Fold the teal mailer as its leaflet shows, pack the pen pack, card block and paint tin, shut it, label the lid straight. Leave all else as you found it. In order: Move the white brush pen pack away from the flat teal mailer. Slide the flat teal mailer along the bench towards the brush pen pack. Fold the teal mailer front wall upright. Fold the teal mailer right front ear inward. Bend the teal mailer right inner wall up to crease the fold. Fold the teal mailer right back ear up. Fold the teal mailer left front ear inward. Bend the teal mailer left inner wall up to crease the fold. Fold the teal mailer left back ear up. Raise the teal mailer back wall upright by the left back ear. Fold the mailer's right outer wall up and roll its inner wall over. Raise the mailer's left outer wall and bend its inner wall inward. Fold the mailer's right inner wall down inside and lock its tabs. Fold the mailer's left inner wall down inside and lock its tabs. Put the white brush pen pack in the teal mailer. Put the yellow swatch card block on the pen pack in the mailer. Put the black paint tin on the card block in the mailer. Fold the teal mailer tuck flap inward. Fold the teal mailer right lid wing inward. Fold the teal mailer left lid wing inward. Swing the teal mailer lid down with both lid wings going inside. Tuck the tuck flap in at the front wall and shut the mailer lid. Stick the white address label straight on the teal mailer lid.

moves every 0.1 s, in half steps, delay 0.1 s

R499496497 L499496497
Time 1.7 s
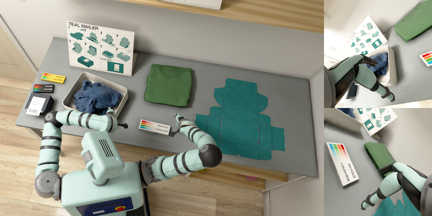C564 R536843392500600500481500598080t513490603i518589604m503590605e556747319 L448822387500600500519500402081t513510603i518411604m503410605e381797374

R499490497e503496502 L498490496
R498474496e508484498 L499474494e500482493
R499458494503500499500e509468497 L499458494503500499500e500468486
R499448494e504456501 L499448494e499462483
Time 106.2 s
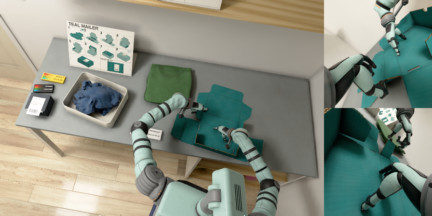C564 R603871388500600500442500582063t512488603i513589604m505537563e647827303 L573856417529596502404529496025t513485589i513430591m505463562e484813370

L541498488t503504501
Rt504513504i504503499 L533500490t502505502
L492494502t502507502
L448490514t501508502
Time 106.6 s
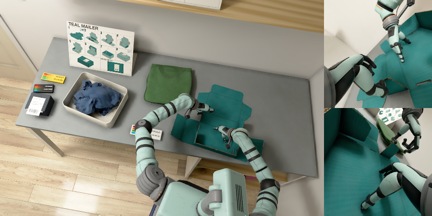C564 R603871388500600500442500582062t513489603i513590603m505537563e647827304 L580854415529596501404529496026t514486590i513430591m505463562e488810372

Ri503502499 L430506519t500506501
L433530518t498502500
Ri503502499 L455550514t497499500
L481560507
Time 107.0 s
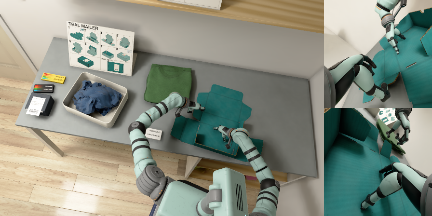C564 R603871388500600500442500582062t514489603i514590603m505537563e647827303 L566858419529596501405530496033t514492591i513430591m505463562e481812369

Rt503513503 L506550499
Rt502514504i502501499 L523530494
L533502490
L535476490
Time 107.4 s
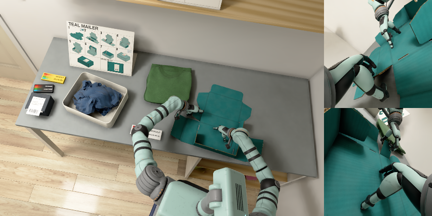C564 R603871388500600500442500582062t513489603i514590603m505537563e647827304 L568867418530596501405530496032t513491591i513430591m505463562e484818367

Ri501500500 L534464489e507476514
L534460491
L538466489
Ri502500499 L542476487
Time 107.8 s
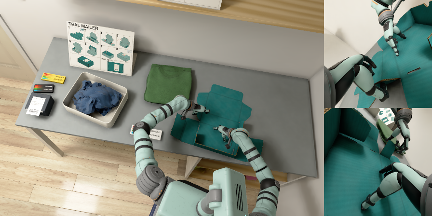C564 R603871388500600500442500581062t513489603i513590603m505537563e647827304 L576860416529596502404529496032t513491591i513430591m505463562e486814370

Rt503515504i502501499 L546486487
Ri502501499 L550494485
Rt502515504 L549504487
L546516487
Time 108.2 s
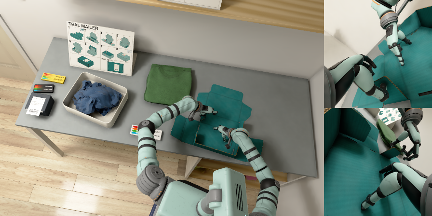C564 R603871388500600500442500581062t513489603i513590603m505537563e647827304 L587857413529596501404529496032t512491591i513430591m505463562e493812371

Ri501501499 L542526487
Ri501501499 L536532488
Rt502515503i501502498 L530534491
L522534493
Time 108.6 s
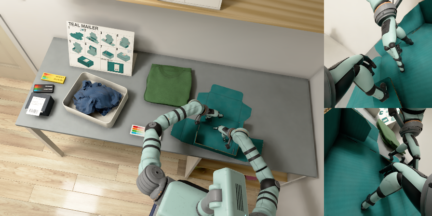C564 R603871388500600500442500581062t513489603i513590603m505537563e647827304 L596864410529596501405529496032t512491591i513430591m505463562e501815370

Ri502502499 L509522497
Ri502502499 Lt501500499
Rt503516503 L499500502
Ri502502499 L496496502
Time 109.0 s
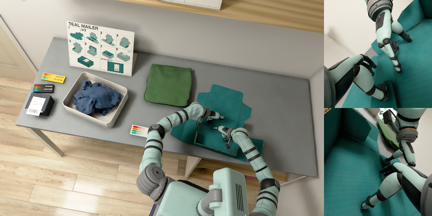C564 R603871388500600500442501581062t513489603i513590603m505537563e647827304 L598867409529596501405529496031t513491591i513430591m505463562e505818369

Ri502502499 L486484507499504504500t500501500
Rt502516504i501502499 L473470516501510510500
L469464518500512512500
Ri501502499 L472466518500510512500
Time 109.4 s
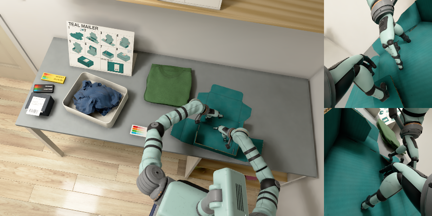C564 R603871388500600500442501581062t513489603i513591603m505537563e647827304 L594863411525597500403525501032t513491591i513430591m505463562e504815370

L483480511
L494492506499502502500
L497498501
hold
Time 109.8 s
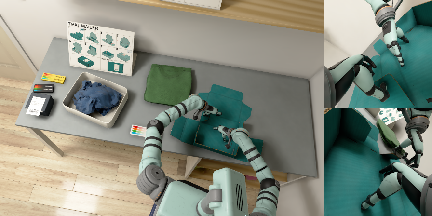C564 R603871388500600500442501581062t513489603i513591603m505537563e647827304 L591860413521598499402521504032t513491591i513430591m505463562e504811372

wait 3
Ri502502498
Ri502502498 L498502499
Ri502502498 Lt499500500
Ri502503498
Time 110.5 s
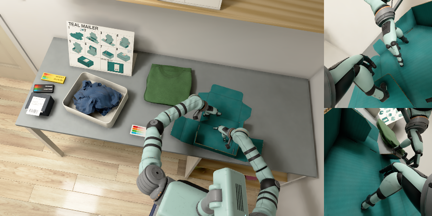C564 R603871388500600500442501581062t513489603i513591603m505537563e647827304 L591860413521598499402521504032t513491591i513430591m505463562e503811372

Ri502503498 L499498502
Ri502503498
Ri502502498 L491500506499504504500t501495500i501505500
L476502515501510513500
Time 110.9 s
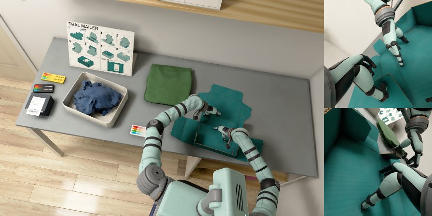C564 R603871387501600500442501581062t513489603i513591603m505537563e647827304 L591860413520598499402520505032t512491591i513431591m505463562e503811372

Ri501502498 L464502522504514517500i501505500
L460502522502516518500t500496499i500505500
L460506517502514518500t500496499i500505500
L459508516502510518500t500497500i500505500
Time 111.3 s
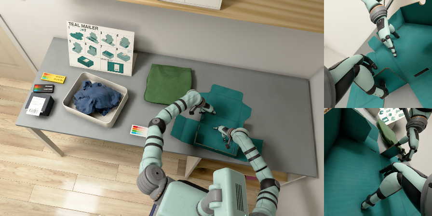C564 R603871388501600500442501581062t513489603i513591603m505537563e647827304 L583861417508600499402508515023t513486591i514437591m505463562e506808373

L468506513501508513500t501498500i501505500
L485502505i501505500
Lt501497500i501505500e502492504
Lt500496500i500505500
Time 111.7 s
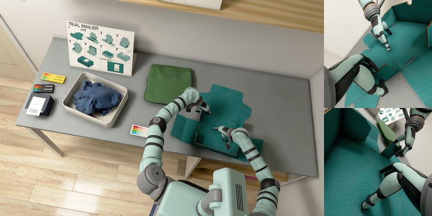C564 R603871388501600500442501581062t513489603i513591603m505537563e647827304 L577862419501600500402501520017t514483590i515443591m505463562e506807374

Rt503515503i502502498 Lt500496500i500505500
Ri502503498 Lt500496500i500505500
Ri502503498 Lt500496500i500505500
Ri502502498 Lt501496500i501505500
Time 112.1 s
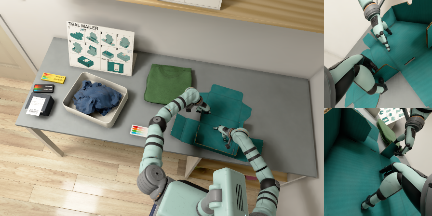C564 R603871388501600500442501581062t513489603i513591603m505537563e647827304 L577862419501600500402500520009t514478591i515449592m505463562e506805374

Lt501496500i501505500
Lt500496500i500505500
Lt500496500i501505500
Ri501502498 Lt500499499i500501499
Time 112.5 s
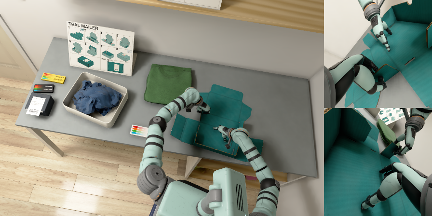C564 R603871388501600499442501581062t513489603i513591603m505537563e647827304 L577862419501600500402500520003t515474591i516455592m505463562e506805374

Rt502515503 Lt500495497i501505496m500500498
Rt502514503 L497494493t501489493i502509492m500500497
Rt502513503 L493486481t502485492i503512491
Rt502513503 L491480473i502509494m500500497
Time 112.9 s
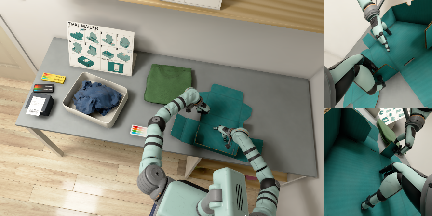C564 R603871388500600499442501581062t513489603i513591603m505537563e647827304 L577862418500600500402500520000t514472589i517459588m505463560e505805374

Ri502503498 L489480466t503484492i503511494m500500497
Ri501503498 L488484464t503483491i502512493
Rt501513503i500503498 L489488462497498501500t504481490i503512492m500500497
Ri499502498 L492494461497496501500t504481489i503512491
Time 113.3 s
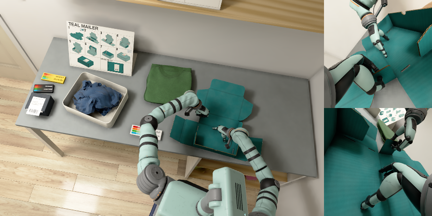C564 R602871388500600500441500581062t514489603i516591603m505537563e647827304 L574859411500600501402500520000t513472591i517461590m505462558e496805375

Ri499502498 L495500461500494500500m500500498
Ri498502498 L497506460498490499500i503512490m500500498
Rt500512503 L500512460497486501500
Ri497502498 L503518462497482501500
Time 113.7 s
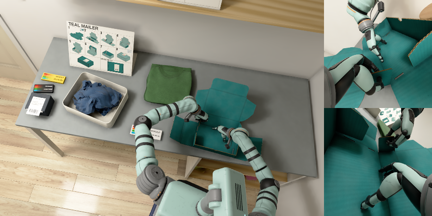C564 R602871387500600500441501581062t514489603i517591603m505537563e647827304 L573859403500600501401500513000t510472591i517461590m505460555e488804374

Ri496502498 L507524464497478501500
Ri496502498 L509526468492474502500
Ri496502498 L512526474483472504500t509480489i503510491
Ri495502498 L511524483477476506500
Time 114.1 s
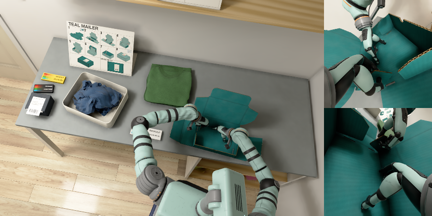C564 R602871387500600500441501581062t513489603i515591603m505537563e647827304 L574863396498600498400498495000t510473591i517462590m505459555e485804373

Ri495502498 L509518489470482509500
Ri495502498 L507512497466484511500
Ri495502498 L507510500468486513500
Ri495502498 L504506501476492511500
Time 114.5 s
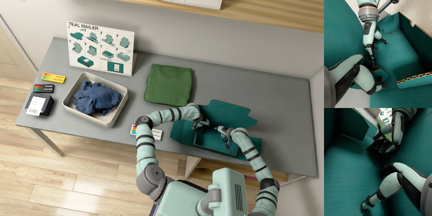C564 R602871387500600499441501581062t513489603i513591603m505537563e647827304 L575865393492597475402488483000t513472591i517461590m505461554e490805374

L503504499488496504500m500501499
hold
Ri497501498
hold
R504510498502500501500t500512503
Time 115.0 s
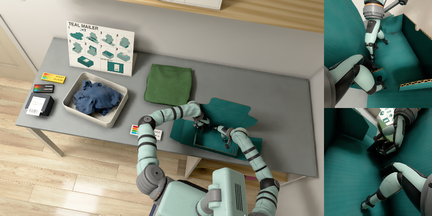C564 R602871387501600499441501581063t513489603i512591603m505537563e647827304 L576865393491594468403484481000t513472591i517461590m505461554e493805374

R502496494502496501500i498501499
R499468483505498503500
R500430467511506509500i501501499
R504410450516510513500t500496499i503500500 L498504496
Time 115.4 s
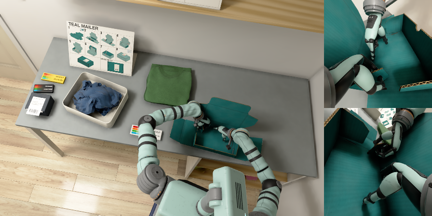C564 R602866385499600502440498580052t513499606i510589603m505537563e649827302 L576865394491594467403484481000t514472591i517461589m505461554e493805374

R505414437517512511500t500491498
R504434424517516511500t500491498i502501500
R505458412517522511500e529530411
R507484409517526511500t500497499
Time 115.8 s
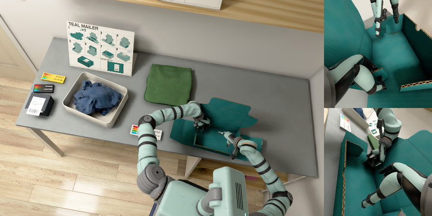C564 R603850371492598516451482585058t513491604i513587604m505537563e660827290 L576865393491594468403484481000t514472591i517461589m505461554e493805374

R510504416515524510500
R511522443511520505500
R513540480503512502500
R512538508500506500500
